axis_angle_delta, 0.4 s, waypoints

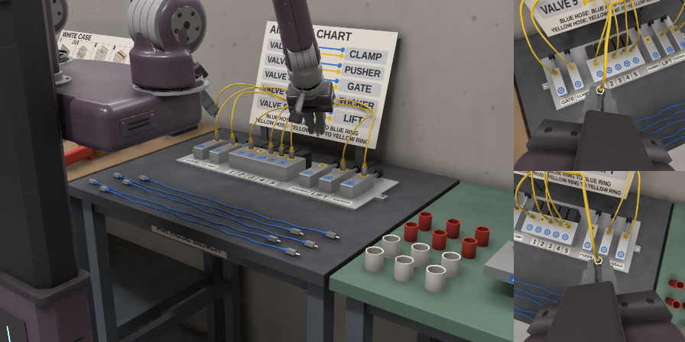R 494 -198 187, 53 19 -83, 42 -91 6, 13. L 488 120 184, 54 -24 -81, -51 -86 -8, 13. Base. Camera -731 -1020 621, 73 59 -34, 63 -78 -2

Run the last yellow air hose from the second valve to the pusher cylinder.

right position: 9.5 5.5 -4.1; rotation: 0.65 -0.71 0.29 9.9; gripper: 0.0
left position: 8.1 -6.2 -4.0; rotation: -0.59 -0.37 0.72 12.3; gripper: 0.0
base: 0.0 0.0 0.0
